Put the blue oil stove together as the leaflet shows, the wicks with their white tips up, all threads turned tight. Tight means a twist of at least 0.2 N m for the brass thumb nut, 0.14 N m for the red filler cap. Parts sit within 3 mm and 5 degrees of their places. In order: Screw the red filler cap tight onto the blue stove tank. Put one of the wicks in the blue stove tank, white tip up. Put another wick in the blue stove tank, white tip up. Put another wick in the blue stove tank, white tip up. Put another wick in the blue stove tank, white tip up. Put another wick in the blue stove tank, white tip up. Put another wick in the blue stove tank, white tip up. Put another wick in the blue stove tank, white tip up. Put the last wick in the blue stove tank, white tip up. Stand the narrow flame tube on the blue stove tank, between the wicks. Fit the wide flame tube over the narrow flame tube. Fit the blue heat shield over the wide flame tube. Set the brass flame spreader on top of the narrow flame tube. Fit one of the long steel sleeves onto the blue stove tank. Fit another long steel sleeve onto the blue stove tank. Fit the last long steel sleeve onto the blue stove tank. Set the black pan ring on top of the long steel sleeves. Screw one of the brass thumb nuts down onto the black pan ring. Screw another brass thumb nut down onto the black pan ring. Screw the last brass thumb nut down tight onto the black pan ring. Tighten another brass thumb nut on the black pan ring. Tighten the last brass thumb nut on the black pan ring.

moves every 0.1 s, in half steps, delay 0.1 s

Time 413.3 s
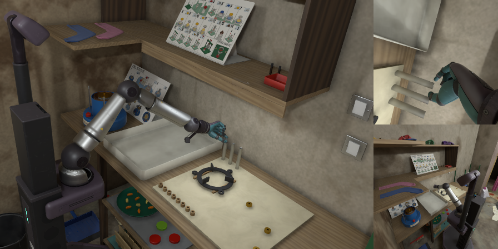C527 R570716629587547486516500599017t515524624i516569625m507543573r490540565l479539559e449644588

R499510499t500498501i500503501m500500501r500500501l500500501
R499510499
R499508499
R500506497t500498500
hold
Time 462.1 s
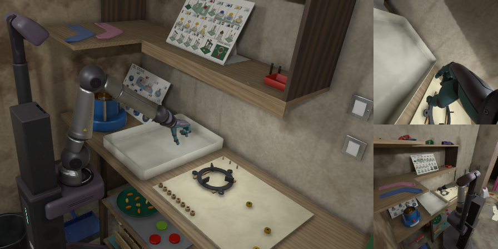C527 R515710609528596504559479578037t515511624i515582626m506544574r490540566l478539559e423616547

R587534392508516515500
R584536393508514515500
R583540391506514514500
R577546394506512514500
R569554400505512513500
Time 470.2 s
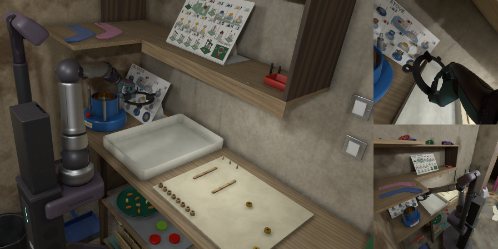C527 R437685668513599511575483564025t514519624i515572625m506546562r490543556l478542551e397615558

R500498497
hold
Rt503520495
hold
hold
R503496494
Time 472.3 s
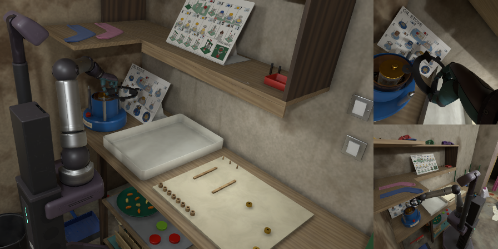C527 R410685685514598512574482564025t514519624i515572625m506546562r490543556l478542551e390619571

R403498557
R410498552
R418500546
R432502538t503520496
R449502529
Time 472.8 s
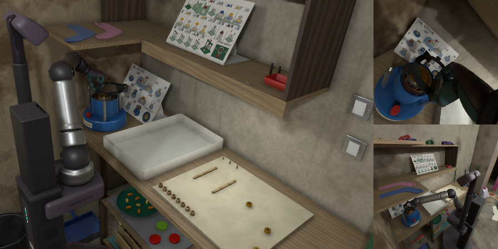C527 R390686697514598512574482565025t514519624i515572625m506546562r490543556l478542551e381627583

R465500520
R476498513
R486498506
hold
hold
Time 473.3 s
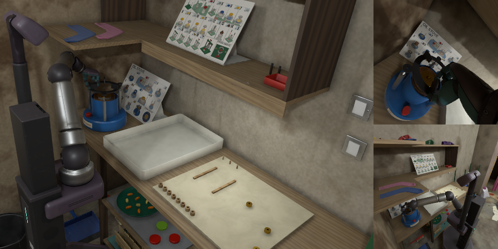C527 R383687701514598512574482565025t515519624i515572625m506546562r490543556l478542551e378631588

hold
hold
R500498497
R500500497
R500502497
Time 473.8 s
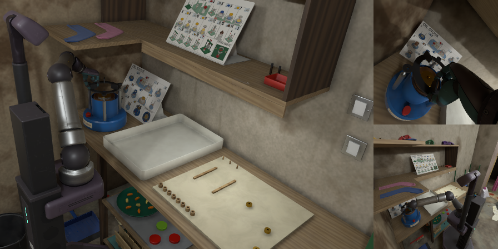C527 R383687701514598512574482565025t515519624i515572625m506546562r490543556l478542551e377631588

R500504497501502499500
R500504497
R500504497
R500504497
R500506497
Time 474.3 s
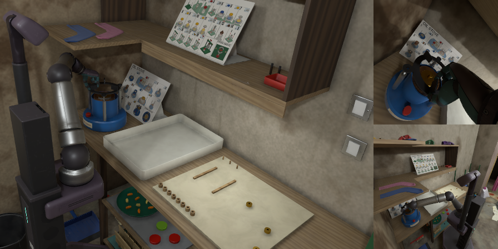C527 R383688701514598512574482564025t515519624i515572625m506546562r490543556l478542551e377632589

R500508497
R500510497
R500510497
R500510497
R500508497
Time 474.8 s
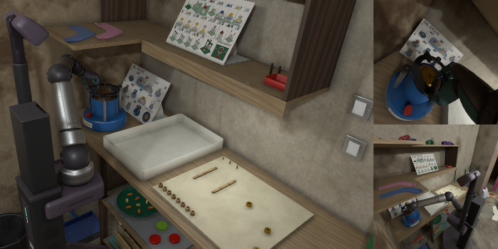C527 R383691701514598512574482564025t515519624i515572625m506546562r490543556l478542551e377632589

R500508497
R500508497
R500510497
R500510497
R500510497
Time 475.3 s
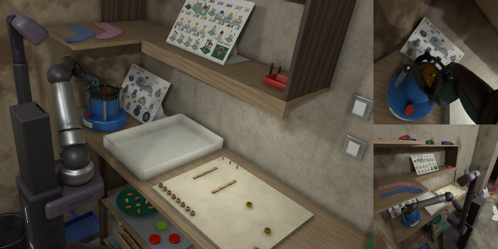C527 R383694701514598512574482564025t515519624i515572625m506546562r490543556l478542551e376632589

R500510497
R500508497
R500504497
hold
hold
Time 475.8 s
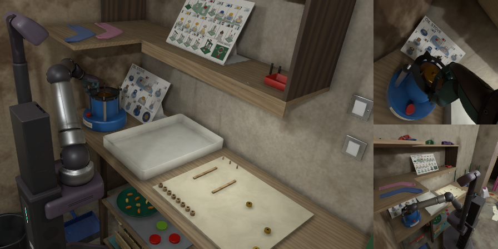C527 R383696701514598512574482564025t515519624i515572625m506546562r490543556l478542551e376633590

hold
R501500496t502515497i502484496
Rt501505499i501495499
Rt500499500i500501500
R501500499t500497500i500503500
Rt500495500i500504500
hold
Rt500499500i500503500m500499502r500499501l500499501
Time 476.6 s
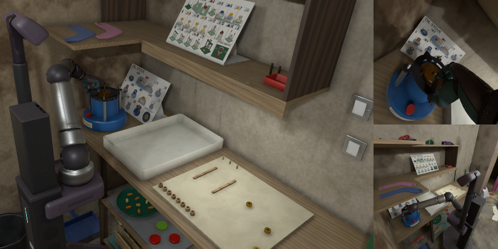C527 R383696701514598512574481564031t515515624i515576626m506546562r490543556l478542551e376633589

R500498497m500498506r500499502l500500503
Rm500498507r500498506l500499503
Rm500499507r500499504l501498506
R500494497m500500506r500499507
R500472497l500500503
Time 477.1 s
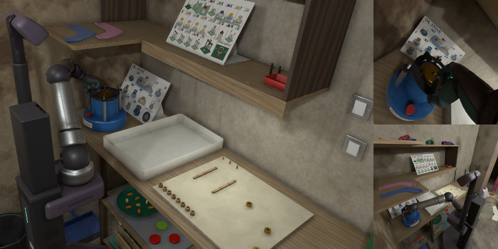C527 R383696701514598512574481564031t515515624i515578626m506543571r490541561l478539556e376633590

R500446497r500499503l500500502
R500430497r500500501
R500432497r500500501
R500452497
Rm500500501
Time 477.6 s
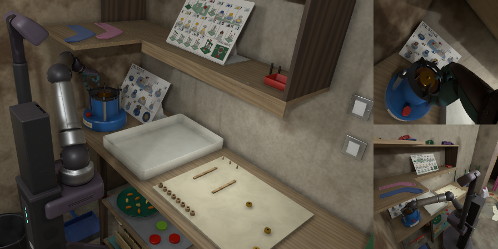C527 R383686701514598512574481564031t515515624i515578626m506543574r490540566l478539559e377631588

hold
hold
hold
B501496500
B502484499
B503472499
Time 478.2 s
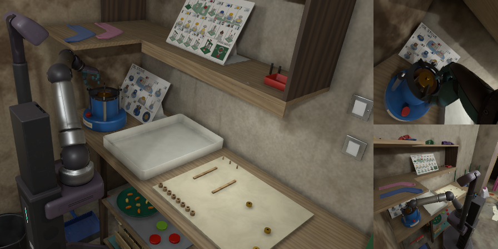C527 R383684701514598512574481564031t515515624i515578626m506543575r490540566l478539559e378631588

B504466499
B503474499
hold
hold
hold
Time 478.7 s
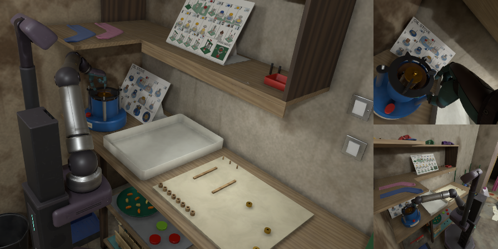C527 R395683692514598512575481564031t515515624i515578626m506543575r490540566l478539559e387631580

hold
hold
hold
hold
hold
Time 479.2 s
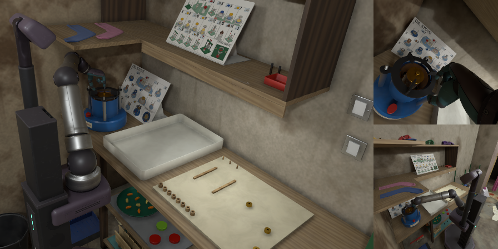C527 R393684693514598512575481564031t515515624i515578626m506543575r490540566l478539559e387631580

R522502482500502500500t500501501i500499500l501500500
R547506464t500506500i500494499m500500499r500500499
R577514443501506501500t500504500i500496500m499500500r500499500
R597518429500508503500t500507499i500494499m500500499r500500499
R608524420500508503500t500499500i500501500m500500501r500500501
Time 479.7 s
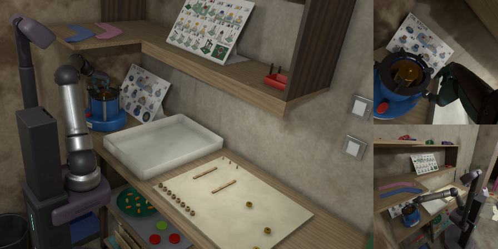C527 R401686687514598512576481562025t515519624i515574625m506543574r490540566l479539559e389628576

R610526417499508501500t500499500i500501500m500500501
R612528415499510501500
R609528415499510501500
R607528414499512501500
R609528413499512501500m500500499
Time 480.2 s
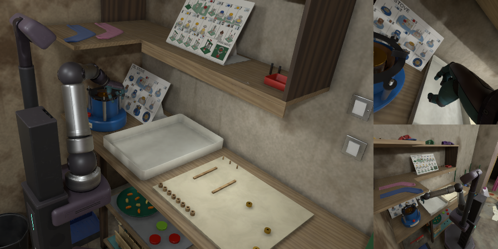C527 R425692670513599511580483557025t515519624i515574625m506543575r490540567l479539559e398620562

R609528413500512503500
R609528413500512503500
R606528413499512504500
R607528411497512503500
R607526411499514501500
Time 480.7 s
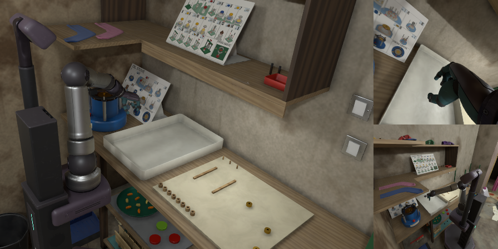C527 R448698651512599509585485550025t515519624i515574625m506543574r490540567l479539559e405616551

R607526411499514501500
R604526411500514503500
R604528411500514503500
R604528409500514503500
R604528409499514501500
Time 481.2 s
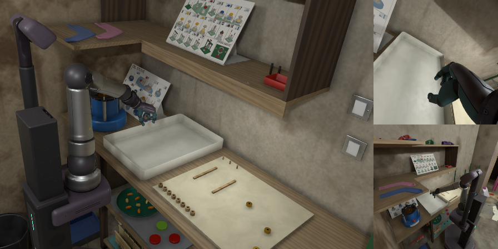C527 R471704633511599507590487541025t515519624i515574625m506543574r490540567l479539559e409614544

R603526407497514503500
R603526407497514503500
R603526407500514503500
R604526406500514503500
R604526406500516503500
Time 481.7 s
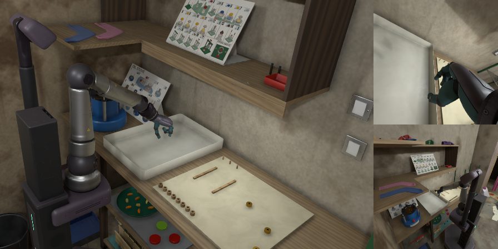C527 R493710613509599505594490532025t515519624i515574625m506543574r490540567l479539559e412614544

R604526406499516501500
R601526406499516501500
R603524404499514501500
R601524403500514503500
R601524403500514503500
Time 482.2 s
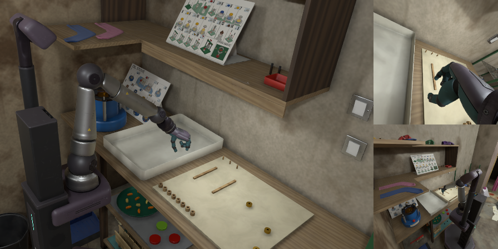C527 R515716594508600504597492521025t515519624i515574625m506543574r490540567l479539559e419616551

R600524402500514503500
R600524402499514501500
R600524399499514501500
R600524399499514501500
R597524399500514503500
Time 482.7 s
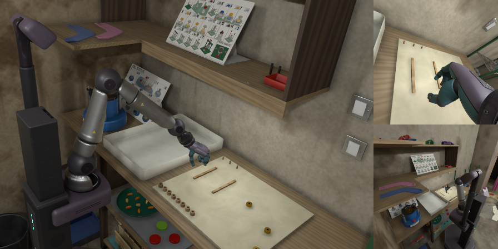C527 R537722573506600502599494511025t515519624i515574625m506543574r490540567l479539559e436619550

R597524399500514503500
R594522399500514503500
R594522399499514501500
R594522399499514501500
R594522399499512501500
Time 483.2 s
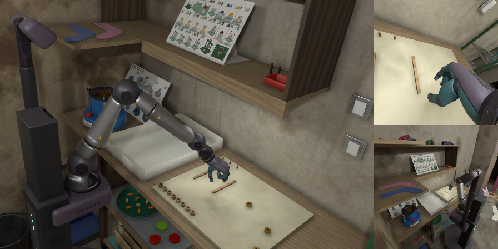C527 R558727552503600501600497501025t515519624i515574625m506543574r490540567l479539559e454625543

R594522399499512501500
R593522398499512501500
R593522398500512500500
R591522396500510500500
R591522396500510500500
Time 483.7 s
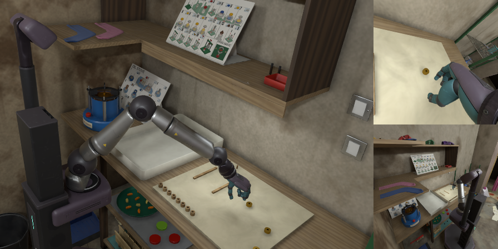C527 R578732530501600501600499492025t515519624i515574625m506543574r490540567l479539559e471637534

R590522395499510501500
R590522398499510501500
R586524399500510500500
R576524412500508500500
R561524428
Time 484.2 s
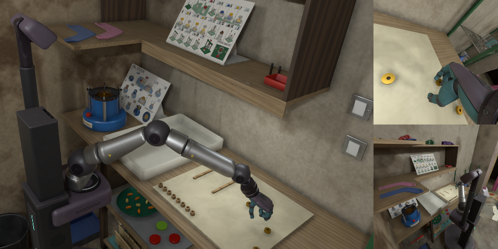C527 R598737508499600500599501485025t515519624i515574625m506543574r490540567l479539559e486656524

R538528456499504499500
R518532478
R504524496
hold
hold
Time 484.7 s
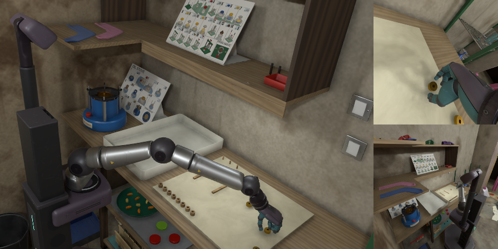C527 R605744500500600500599500483025t515519624i515574625m506543574r490540567l479539559e492671519

hold
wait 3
R494498503
hold
R494496503
hold
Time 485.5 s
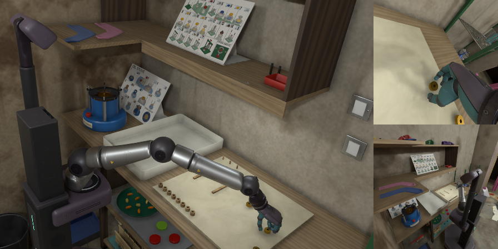C527 R604744501500600500599500483025t515519624i515574625m506543574r490540567l479539559e492670519

hold
hold
Rt500505500i500496500
hold
Ri500496500
Rt500503500i500496500
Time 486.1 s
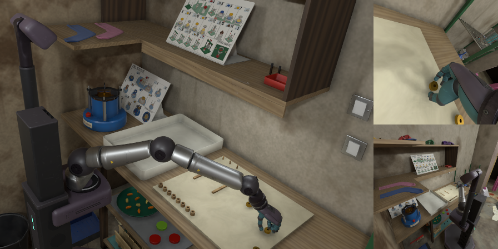C527 R604744501500600500599500483019t515523624i516571625m506543574r490540567l479539559e492670519

Rt500503500
Rt500503500i500496500
Rt500503500i500496500
Rt500504500
Rt500501500
Rt500503499i500497499r500500499
Rt500507498i500492498m500500497r500500497l500500498
Rt501509498i501491498
R497494500t501509498i501490498m500500497r500500497l501500497
R497478503500498500500t501510498m500500497r500500497
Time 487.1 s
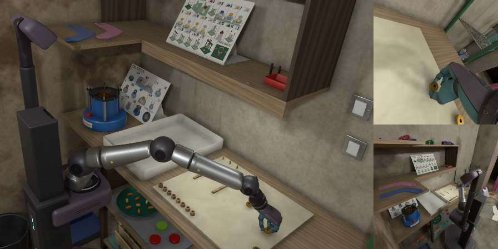C527 R604744501500600500599500483012t515528624i515565625m506543571r490540564l479539558e492670519

R489462512m500500497r500500497l501501498
R474450533500494500500t501508498i501493498m500500497r500500497l500500498
R455446560500490500500t500504499i500496499m500500497r500500497l500500498
R438448584500484500500m500501498r500501498l500501498
R426450597500482500500l500501499
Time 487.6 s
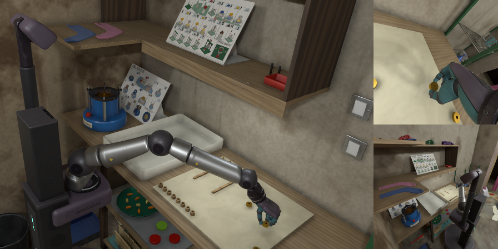C527 R601737506500600500599500486012t515528624i515565625m506543567r490540560l479540554e489662521

R419454605500480500500r499502500
R415456606500480500500
R413460605500478500500t500506499i501494499
R412462604500478500500r500500499
R410464605501476501500i501493498
